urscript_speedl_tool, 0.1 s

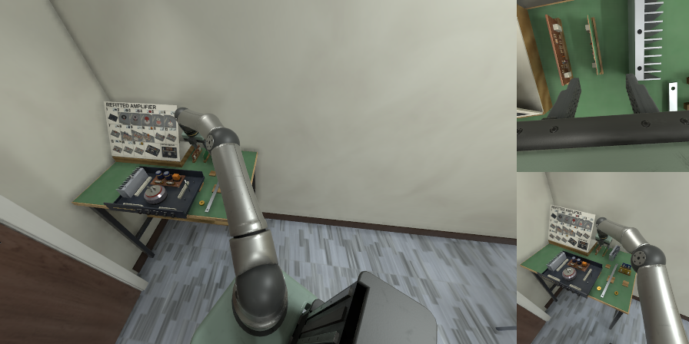R -316 570 778, 5 96 29, 98 0 -20, 57. Camera 688, 0 70 71, 100 0 0

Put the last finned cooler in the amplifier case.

speedl(in_tool([0.153, 0.173, 0.053, 0.01, -0.31, 0.02]), a=5)
rq_move(123)
